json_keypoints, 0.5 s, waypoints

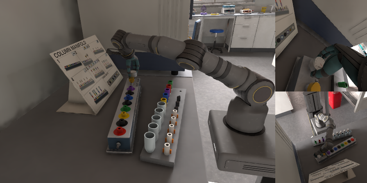R 555 -191 100, 0 0 -100, -31 -95 0, 44, tips 11 5 105, 20 62 106, 5 61 106. Base. Camera 333 674 431, 20 -87 -44, -98 -21 -4
{"arm": {"points": [554.5, -190.7, 219.8, 564.6, -160.4, 99.8, 544.6, -221.2, 99.8], "thumb": [11.2, 4.8, 104.5], "index": [20.3, 61.6, 105.6], "middle": [5.3, 61.3, 105.8]}, "base": [0.0, 0.0, 0.000]}

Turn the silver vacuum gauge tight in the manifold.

{"arm": {"points": [558.6, -189.8, 218.8, 532.4, -163.5, 99.1, 583.5, -215.1, 98.6], "thumb": [12.8, 6.8, 104.6], "index": [20.3, 71.5, 105.6], "middle": [5.3, 71.1, 105.8]}}
